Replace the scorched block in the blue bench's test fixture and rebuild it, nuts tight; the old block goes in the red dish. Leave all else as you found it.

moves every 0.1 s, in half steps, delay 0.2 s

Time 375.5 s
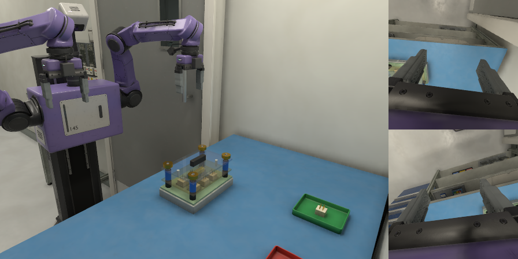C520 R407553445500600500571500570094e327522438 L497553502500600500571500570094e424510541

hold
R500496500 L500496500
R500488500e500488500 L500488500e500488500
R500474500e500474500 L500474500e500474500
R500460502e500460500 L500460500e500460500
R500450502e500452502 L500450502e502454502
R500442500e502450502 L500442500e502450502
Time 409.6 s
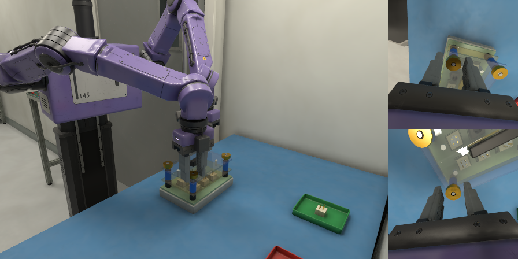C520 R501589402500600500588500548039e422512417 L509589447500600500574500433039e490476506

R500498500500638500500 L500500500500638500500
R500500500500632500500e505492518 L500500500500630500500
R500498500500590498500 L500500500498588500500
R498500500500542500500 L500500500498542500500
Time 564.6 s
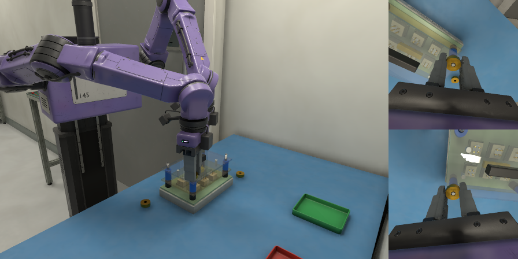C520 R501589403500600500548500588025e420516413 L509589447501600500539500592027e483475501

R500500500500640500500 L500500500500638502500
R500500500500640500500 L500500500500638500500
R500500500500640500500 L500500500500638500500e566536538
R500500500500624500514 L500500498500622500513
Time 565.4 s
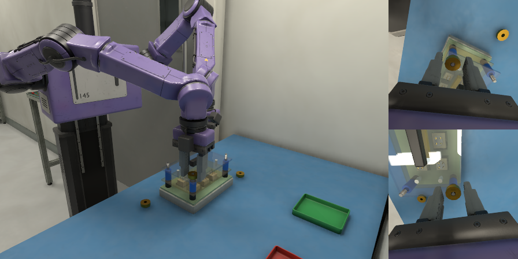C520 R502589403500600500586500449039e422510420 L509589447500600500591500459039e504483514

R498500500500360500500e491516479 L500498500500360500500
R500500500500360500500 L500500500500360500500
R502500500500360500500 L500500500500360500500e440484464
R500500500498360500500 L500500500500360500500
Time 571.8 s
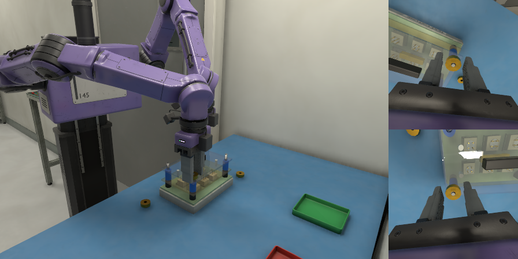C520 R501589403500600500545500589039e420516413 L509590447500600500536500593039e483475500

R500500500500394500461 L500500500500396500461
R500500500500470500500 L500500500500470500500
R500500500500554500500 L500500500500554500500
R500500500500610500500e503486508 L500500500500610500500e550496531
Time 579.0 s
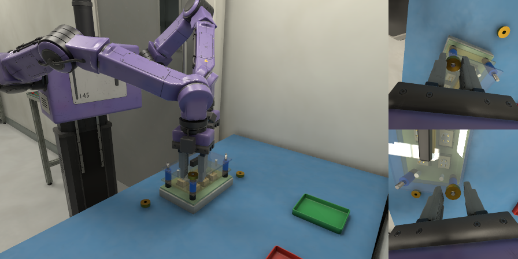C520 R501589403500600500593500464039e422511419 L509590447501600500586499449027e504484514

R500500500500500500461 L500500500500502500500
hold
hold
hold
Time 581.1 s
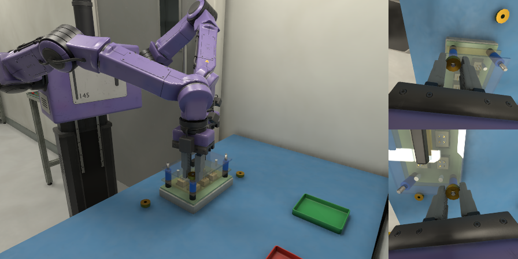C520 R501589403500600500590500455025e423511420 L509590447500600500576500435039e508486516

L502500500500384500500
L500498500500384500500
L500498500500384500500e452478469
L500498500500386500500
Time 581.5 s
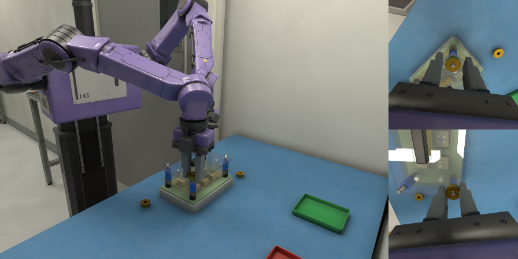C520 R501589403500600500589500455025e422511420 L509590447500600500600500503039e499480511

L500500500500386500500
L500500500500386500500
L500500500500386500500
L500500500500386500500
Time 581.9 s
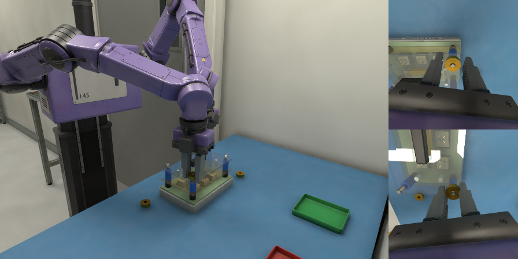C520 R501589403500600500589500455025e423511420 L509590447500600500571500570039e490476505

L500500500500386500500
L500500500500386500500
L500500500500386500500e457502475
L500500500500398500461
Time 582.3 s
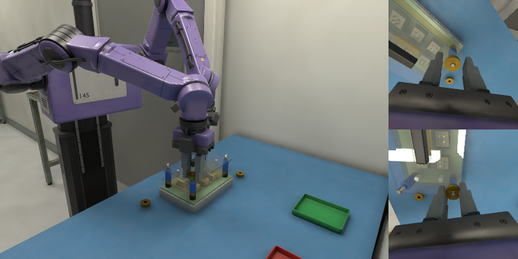C520 R501589403500600500589500455025e423511420 L509590447500600500505500600039e480475499

L498500500500460500500
L498500500500530500500
L498500500500578500500
R500500500500500500500 L500500500500488500500
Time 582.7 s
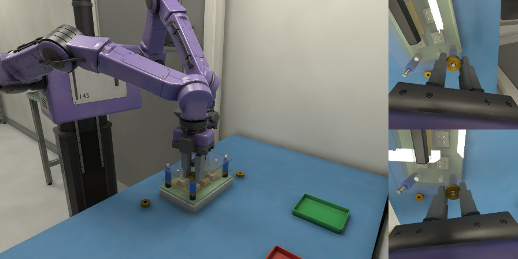C520 R501589403500600500589500455025e423511420 L509590447500600500459500591027e473475495

hold
hold
hold
hold
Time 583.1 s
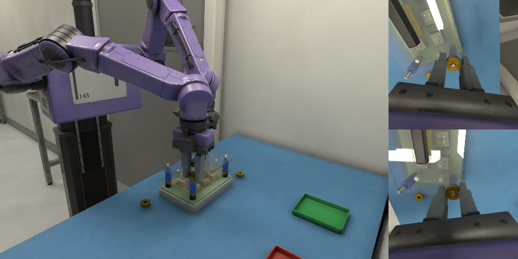C520 R501589403500600500589500455025e422511420 L509590447500600500460500592027e474475495

L500500500500510500500
L500500500500520500500
L500500500500520500500
hold
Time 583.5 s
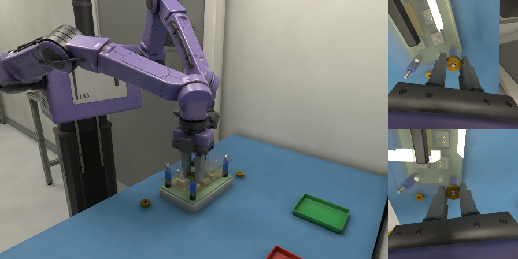C520 R501589403500600500589500455025e423511420 L509590447500600500461500592027e473475495

L500500500500506500500
hold
hold
R500500500500500500517 L500500500500504500515
hold
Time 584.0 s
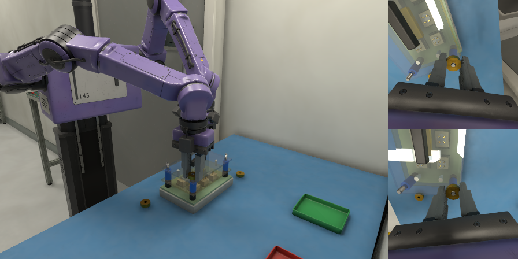C520 R501589403500600500589500455025e423511420 L509590447500600500467500594027e474475495

hold
hold
R500490502 L500490500
R500474502 L500474502
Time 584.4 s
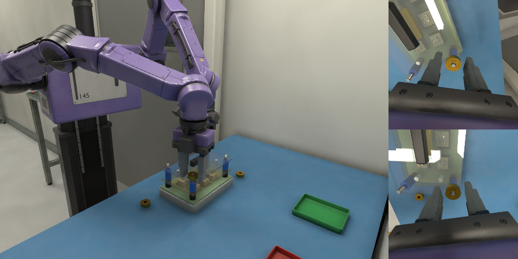C520 R501589402500600500589500455042e423511420 L509590447500600500468500595042e474475495

R484462501500486500500 L514460501500510500500
R456458503500460500500 L536454500500528500500
R426468503500434500500 L568464496500548500500
R399486506500416500500e413424450 L599482492500560500500
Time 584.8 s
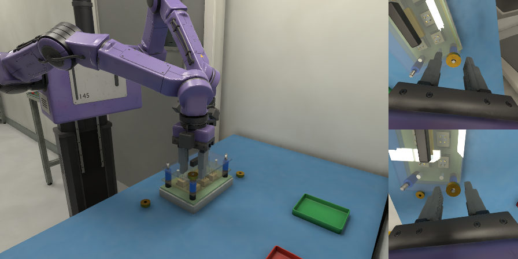C520 R501586403500600500590500457042e422508420 L509586447500600500470500595042e474474497

R387514507500404502500e406446440 L615512493500570500500
R387542507500394502500e412474434 L617542495500578500500
R405568508500392502500e434508438 L596568496500582500500
R432588506502394502500e459536443 L570590498500580500500
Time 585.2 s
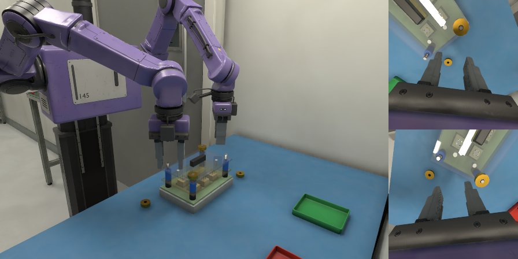C520 R484582403501600499600500505042e407495411 L525582446500600500505500600042e486477501

R458588503502412502500e485550455 L542590499498568498500
R480572503500436502500e498546470 L520576497498550498500
R492546501500462500500e503530484 L506548498498530498500
R496522502e502516494 L500522500
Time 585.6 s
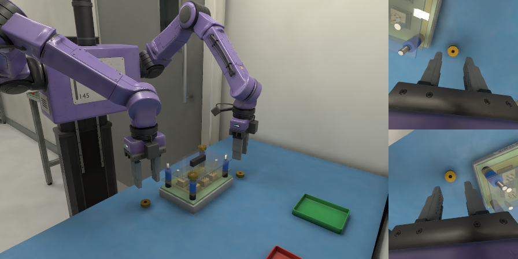C520 R470597404500600500576500565042e398499401 L540596446499600501553500585042e502490500

R498506500500496500500 L498506500
hold
L498500500500500500500
hold
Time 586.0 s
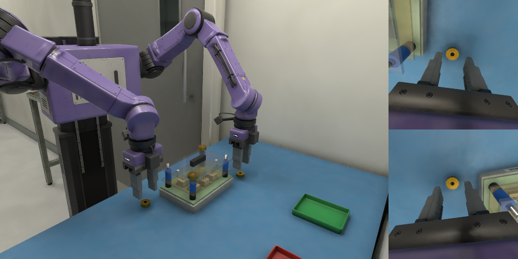C520 R469603405500600500564500577042e398503399 L541603446500600500563500577042e505494500

R498506500 L500506500
R498518500 L500516498
R498530502 L502530498
R500538500 L502538498
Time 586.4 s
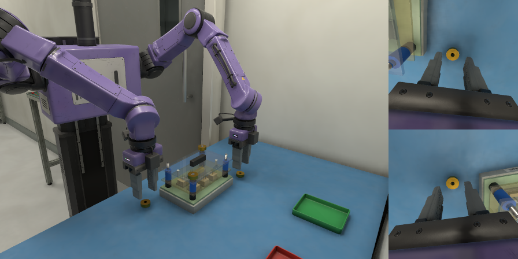C520 R469603404500600500564500577042e399503399 L541603446500600500564500577042e505494500

R500538500 L502538498
R500534500 L500534500
R500522500 L498522500
hold
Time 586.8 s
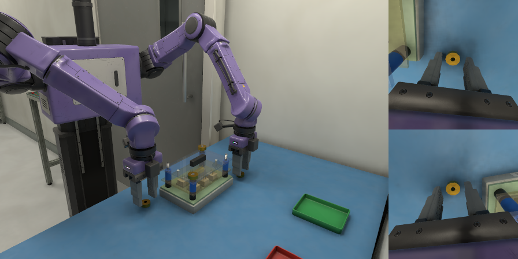C520 R469609404500600500564500577042e401506399 L541609446500600500564500577042e506498497

L500502500
hold
R500500500500500500460 L500500500500500500460
R500500500500500500460 L500500500500500500460
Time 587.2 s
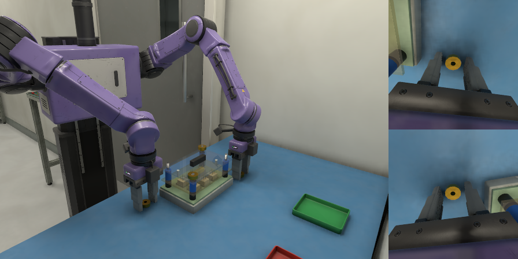C520 R469612404500600500564500577042e402507399 L541612446500600500564500577042e506500496

R500500500500500500469 L500500500500500500460
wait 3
R500484502 L500492500
R500468500500498500500e486488495 L500484500
R500448500500490500500 L500468502
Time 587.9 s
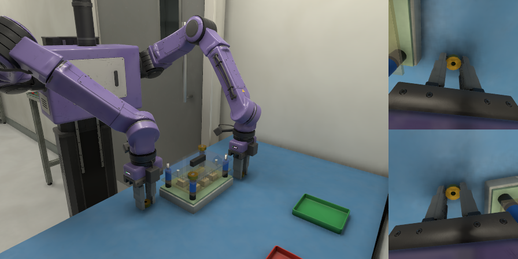C520 R469612404500600500564500577027e402507399 L541612446500600500563500577027e506500496

R498440500500476500500 L498456502
R500438502500444500500 L498446500500492500500
R500442502500414500500e473500484 L498440498500480500500
R504448504500394500500e473510480 L496434498500460500500
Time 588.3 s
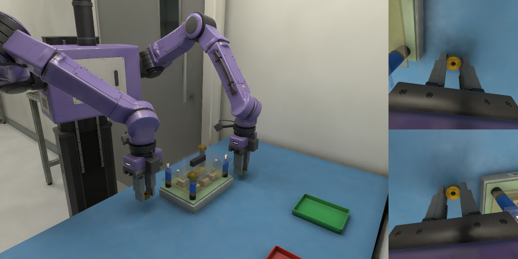C520 R469604404500600500559500581027e399504398 L541607446500600500564500577027e505497498

R506452504500390500500e479518481 L492428494500442500500
R508456506500388502500e485520483 L487426489500432500500
R509458509500388500500 L481430483502426502500
R511462511500388500500 L473440476502424502500
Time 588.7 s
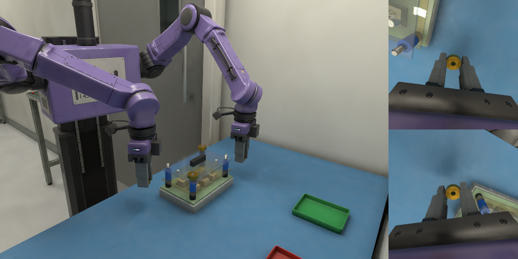C520 R470594405500600500502500600027e394505395 L540595445500600500545500589027e501489499

R515466513500388500500e501520492 L466450470500424500500e453478481
R517468515500388500500e508524495 L458462461500426500500
R519472517500386500500e510528495 L452474459500430500500
R523476519500386500500e516526499 L456490461500438500500
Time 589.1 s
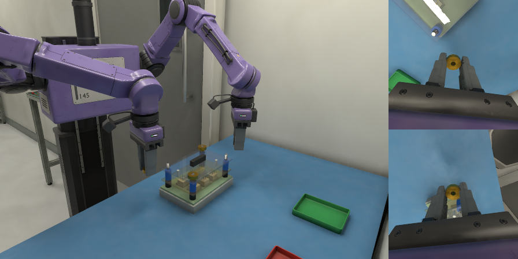C520 R472587407500600500435500576027e392508393 L536584441500600500498500600027e492484497

R527480522500388500500e520528501 L462506468500448500500
R530484526500388500500e526528506 L477516479500462500500
R532488528500388500500e530530508 L491518489498474500500
R534494530500386500500e531536510 L498512498498486500500
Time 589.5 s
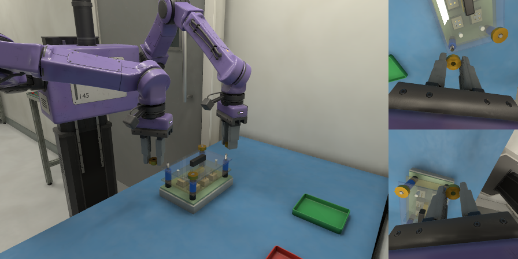C520 R476582410500600500401500513027e395513393 L528581434500600500458500591027e484483491

R532502530500390498500e533540510 L500506502
R523512521500402498500e524542506
R513520513500420498500e516536503
R506518504500450500500e506526500
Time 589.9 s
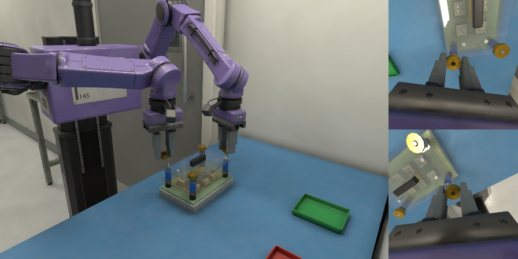C520 R482581416499600500417500444027e401519394 L526584433500600500447500585027e482484489

hold
L500498500
hold
hold
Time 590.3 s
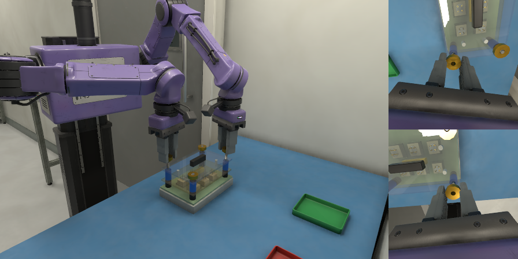C520 R484584417500600500443500418027e403525395 L526584433500600500447500585027e482484489

R498502500 L500502500
R500506500 L500506500
R500510500 L500510500
R500512500 L500512500
R500512500 L500514500
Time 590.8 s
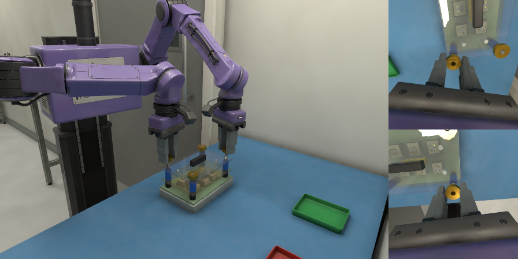C520 R484584417500600500443500418027e403525395 L526584433500600500448500585027e483484489

R500512500 L498514500
R500512500 L498512500
R500512500 L500510500
hold
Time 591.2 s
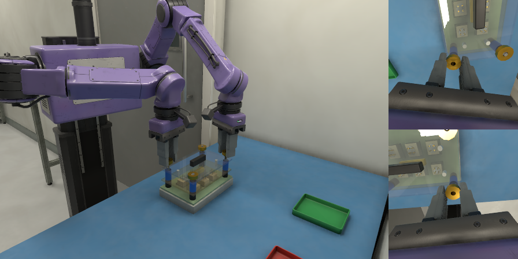C520 R484587417500600500443500418027e403526395 L526587433500600500448500585027e483486488

R500498500 L500500500
hold
hold
hold
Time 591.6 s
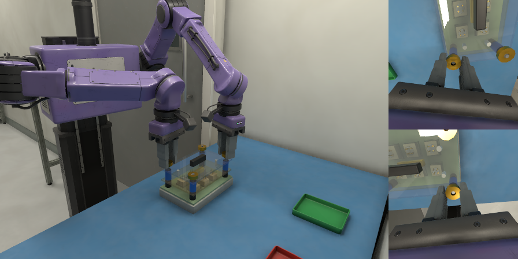C520 R484588417500600500443500418027e403526395 L526588433500600500448500585027e483486488

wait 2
R500498502500550498500 L500500500500550500500
R500498502500600498500e502470504 L500500500500600500500
R500498502500632500500 L500500502500632500500
R500498502500638500500e503458510 L500500502500638500500
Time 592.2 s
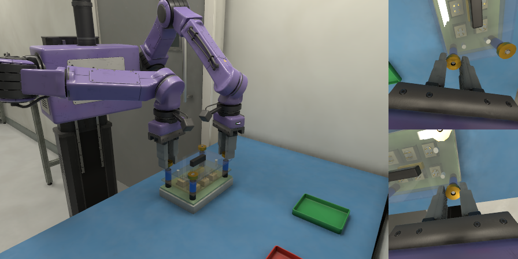C520 R484588417500600500430500429027e403526395 L526588433500600500463500593027e484486488

R500498502500638500500 L500500502500638502500
R500498502500640500500e505458514 L500500502500640502500
R500498502500640500500 L500500502500640500500
R500498502500640500500e505458518 L500500502500640500500
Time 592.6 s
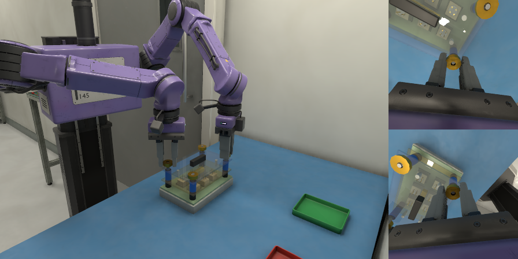C520 R484588417500600500400500509027e404518396 L526588433500600500549500587027e492486494

R500498502500638500500 L500500502500638500500
R500498502500640500500 L500500502500638500500
R500498502500640500500e510456529 L500500502500638500500e546530531
R500498502500640500500 L500500502500640500500
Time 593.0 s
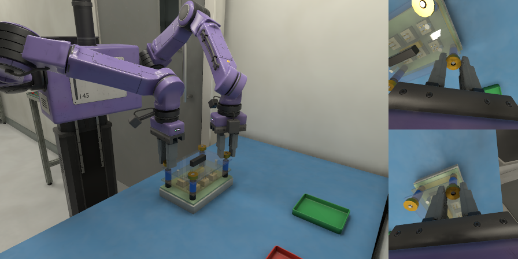C520 R484588417500600500445500583027e405510400 L526588432500600500599500516027e501489500

R500498502500638500500e510460533 L500500502500640500500
R500498502500638500500 L500500502500640500500
R500498502500640500500e512462539 L500500502500638500500
R500498500500640500500 L500500500500638500500
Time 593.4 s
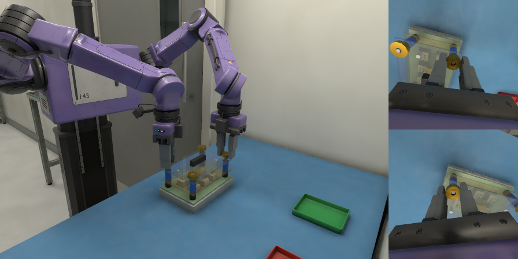C520 R484588417500600500531500595027e407501406 L526588433500600500574500433027e509494505

R500498500500640500500 L500500500500638500500e533540522
R500498500500638500500 L500500500500640500500
R500498500500638500500e515470549 L500500500500640500500
R500498500498622500512 L500500500500624500512
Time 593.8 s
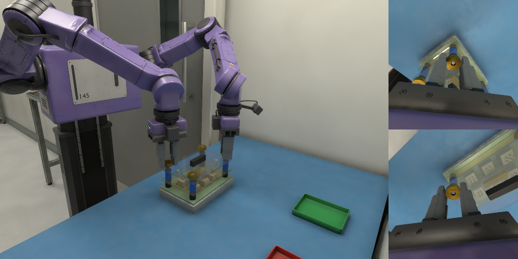C520 R484588417500600500594500535026e409494414 L526588433500600500494500400027e515501509

R500498500498540500500 L500500500500540500500
R500498500500446500500e491512477 L500500502500446500500
R498500500500382500500 L498500500500382500500
R498500498500364500500e481532445 L498500498500362500500e477466487
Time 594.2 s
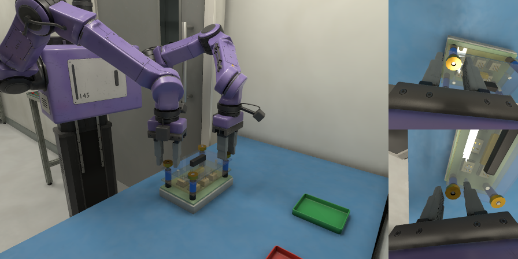C520 R484588418500600500598500482039e412490422 L527588433500600500444500417039e518506512

R500500500500360500500 L498498498500360500500
R500500500500360500500 L500500502500360500500
R500500500500360500500e487540455 L502500502500360500500
R500500500500362500500 L500500500500360500500
